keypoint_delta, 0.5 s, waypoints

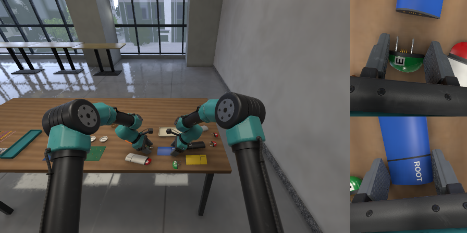R -8 695 607, -56 83 3, 3 -1 100, 59. L -161 693 618, 59 80 5, -3 9 -100, 49. Camera 716, 0 59 81, 100 0 0

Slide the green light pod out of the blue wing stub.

R500501499500501490500499514 L499500500500501489501499511
